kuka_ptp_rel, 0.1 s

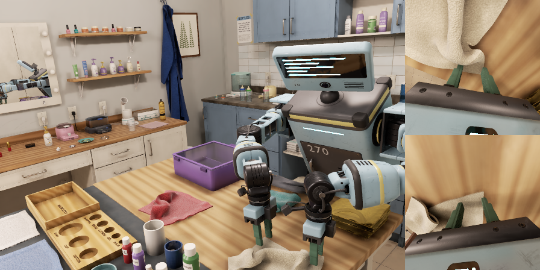R joints 117 -7 -91 44 -87 83 -45, 609 62 25, -2 10 -99, -100 -10 1, 42. L joints 121 38 -97 87 91 -83 -25, 576 223 27, 1 0 -100, -96 -27 -1, 41. Torso joints 362. Base. Camera 1286 631 619, -60 -75 -27, -76 64 -7

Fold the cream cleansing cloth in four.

R: PTP_REL {A1 -0.12, A2 -0.10, A3 -0.05, A4 -0.13, A5 -0.05, A6 -0.11, A7 -0.03}
L: PTP_REL {A1 -0.13, A2 0.00, A3 -0.03, A4 0.01, A5 -0.11, A6 0.11, A7 0.02}
